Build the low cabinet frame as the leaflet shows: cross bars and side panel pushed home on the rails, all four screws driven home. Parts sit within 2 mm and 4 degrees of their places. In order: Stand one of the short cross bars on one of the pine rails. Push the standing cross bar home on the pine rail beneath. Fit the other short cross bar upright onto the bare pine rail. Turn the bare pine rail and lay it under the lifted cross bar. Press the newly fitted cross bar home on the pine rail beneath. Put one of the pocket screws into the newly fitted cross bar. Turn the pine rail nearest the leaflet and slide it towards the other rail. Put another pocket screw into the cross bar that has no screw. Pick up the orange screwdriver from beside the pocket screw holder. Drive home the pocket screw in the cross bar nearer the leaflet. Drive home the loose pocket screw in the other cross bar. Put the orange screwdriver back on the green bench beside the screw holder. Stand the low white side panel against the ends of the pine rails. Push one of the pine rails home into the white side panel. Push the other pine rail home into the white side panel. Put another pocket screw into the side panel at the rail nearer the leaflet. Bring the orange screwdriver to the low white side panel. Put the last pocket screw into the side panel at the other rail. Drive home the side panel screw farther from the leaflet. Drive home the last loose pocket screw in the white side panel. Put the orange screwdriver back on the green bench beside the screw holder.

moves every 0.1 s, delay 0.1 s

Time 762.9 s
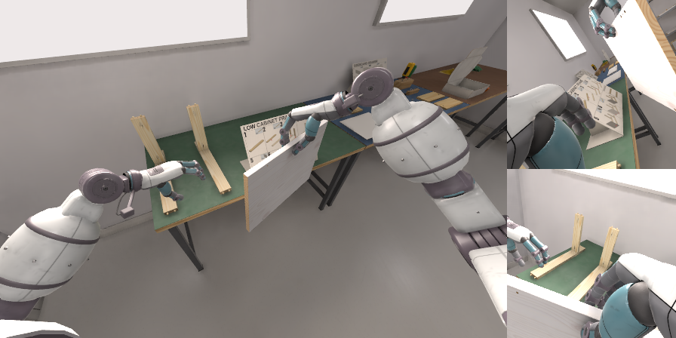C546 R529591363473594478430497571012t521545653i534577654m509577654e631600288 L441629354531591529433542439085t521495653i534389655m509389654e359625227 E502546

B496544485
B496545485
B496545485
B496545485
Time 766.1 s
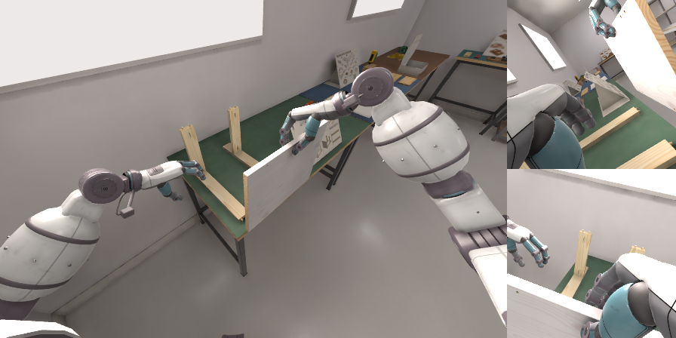C546 R529591363473594478430497571012t521545653i534578654m509577654e631600287 L441629354531591529433542439085t521495653i534389655m509389654e359625227 E502546

B498516494
Rt504528488 B498514495
B499512496
B499510497
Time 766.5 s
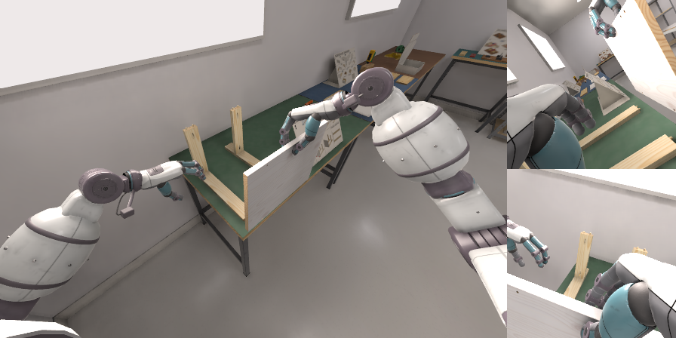C546 R529591363473594478429497571012t521545653i534578654m509577654e631600288 L441629354531591529433542439085t521495653i534389655m509389654e359625227 E502546

B499509497
B499507498
B500505498
B500503499
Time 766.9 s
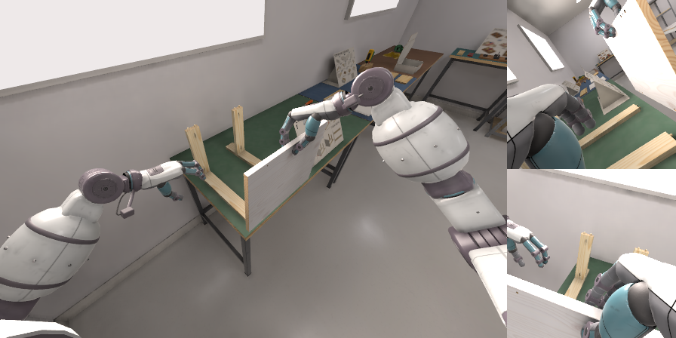C546 R529591363473594478429497571012t521545653i534578654m509577654e631600287 L441629354531591529433542439085t521495653i534389655m509389654e359625227 E502546

hold
hold
hold
hold
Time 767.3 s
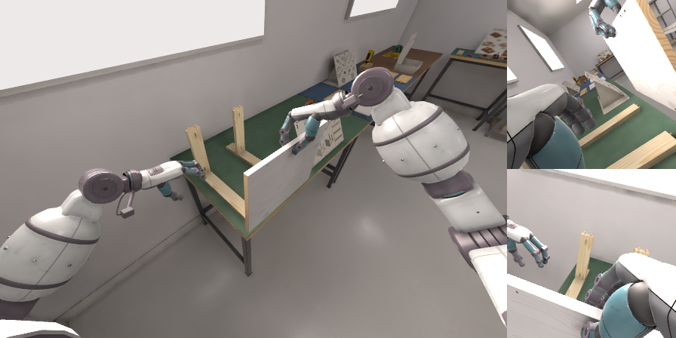C546 R529591363473594478429497571012t521545653i534578654m509577654e631600287 L441629354531591529433542439085t521495653i534389655m509389654e359625227 E502546

hold
R498499501 L505509505500500501500m500501500
R495502504 L511519512500499503500
R493505507 L517531520499499503500
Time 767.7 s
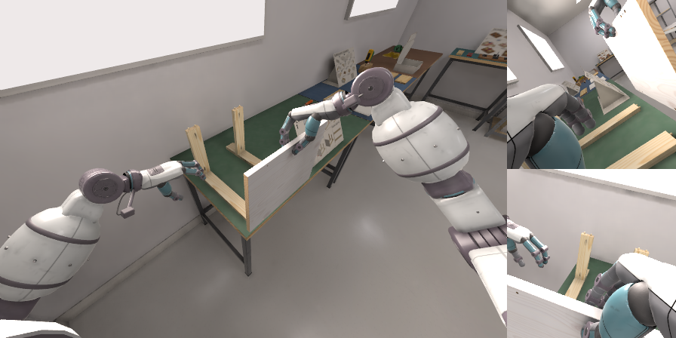C546 R529591363473594478430497571012t521545653i534578654m509577654e631600288 L442630354531591529433542439085t521495653i534389655m509389654e359626228 E502546

R492507508 L521537526498499504500
R491508508 L524541529495499504500e527520531
R491510507 L525541529493500504500e529519536
R494510505501500501500 L525540529489500505500e529515542
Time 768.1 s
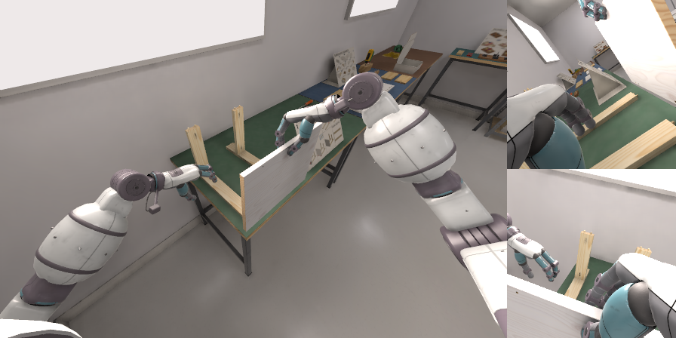C546 R526595366473594477429497571012t521545653i534578654m509577654e628602289 L450645364526593525432536436085t521495653i534389655m509390654e367632238 E502546

R496512503 L525540529486500506500e530511549
R497512503 L526539531483499507500
R497513504 L526539530482500507500
R496510504 L522532527483500506500
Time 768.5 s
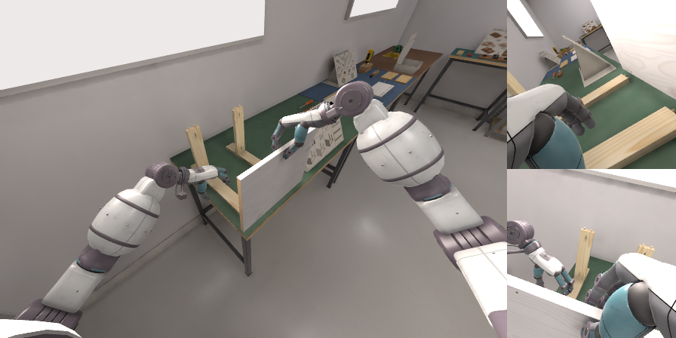C546 R524601368473594478429496571012t521545653i534578654m509577654e626605289 L460662375519598507429518431085t521495653i534389655m509390654e380637257 E502546

R496505503 L516523520487500504500
R498501501 L508512510493500502500
L503504502
L500499499500499500500
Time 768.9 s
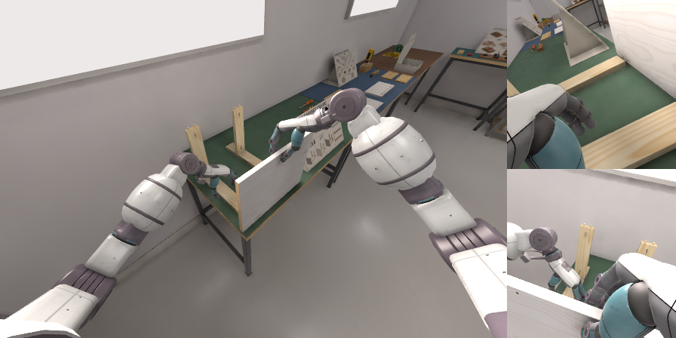C546 R522606369473594478429496571012t521545653i534578654m509577654e624607288 L466672382513598488428500430085t521495653i534389655m509390654e390636272 E502546

hold
hold
hold
hold
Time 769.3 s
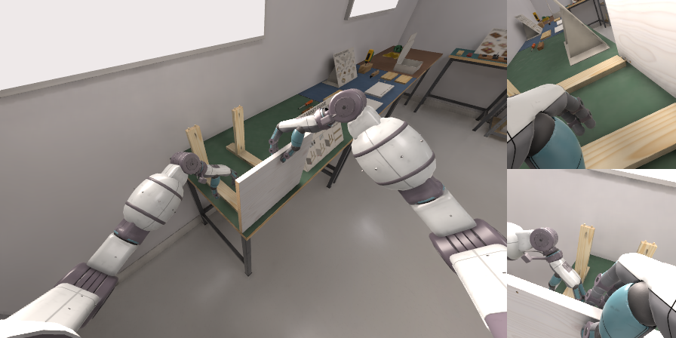C546 R522606369473594478429496571012t521545653i534578654m509577654e625607288 L467672383513598487429500429085t521495653i534389655m509390654e390637273 E502546

hold
L499498499
hold
R500496500
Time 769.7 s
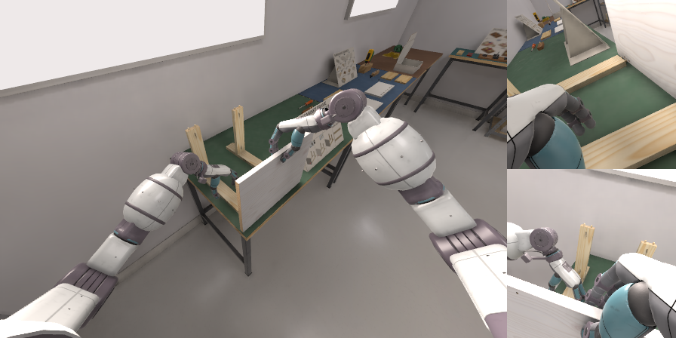C546 R522606369473594478429496571012t521545653i534578654m509577654e625607288 L466672383513598488429500429085t521495653i534389655m509390654e390636273 E502546

hold
hold
hold
R500498499 L500504498t500495500i500503500m500504500
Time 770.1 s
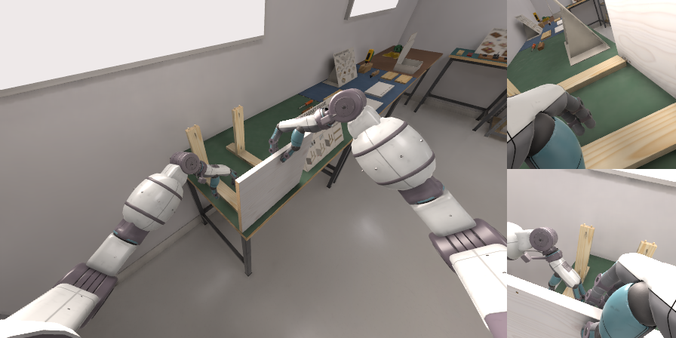C546 R522606369473594478429496571012t521545653i534578654m509577654e625607288 L466672383513598488429500429085t521495653i534389655m509390654e390636273 E502546

R500499499 L500508498500501500500t500494500i500505500m500505500
R500500499 L500512498m500505500
R500500500 L500511500i500501500m500501500
R501500500 L500510499t500492500i500503500m500503500
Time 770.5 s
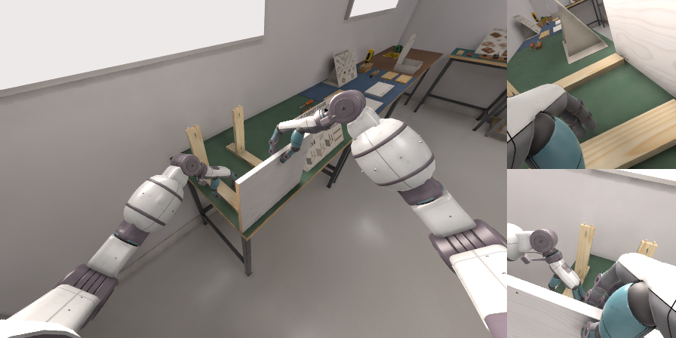C546 R522606369473594478429496571012t521545653i534578654m509577654e625607288 L466675382513598487428500430076t521490653i534394655m509394654e390637272 E502546

R501500500 L500508499t500499500i500501500m500501500
Rt505527489 L500505499i500502500
R500498499 L500503500
hold
